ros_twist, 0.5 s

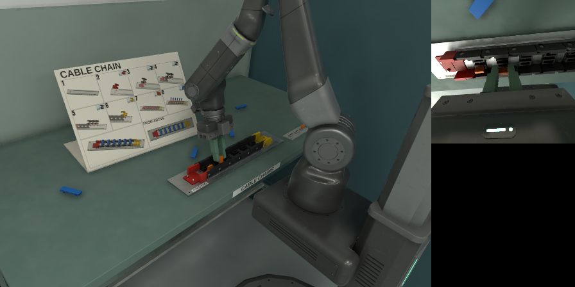R 342 101 44, -28 -3 -96, 10 -100 0, 17. Base. Camera -262 686 593, 63 -59 -52, -65 -76 8

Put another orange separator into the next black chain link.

twist: {linear: {x: 0.004, y: 0.001, z: -0.013}, angular: {x: 0.00, y: 0.00, z: 0.00}}
gripper: {position: 0.000}
cmd_vel: {linear: {x: 0.000, y: 0.000}, angular: {z: 0.000}}
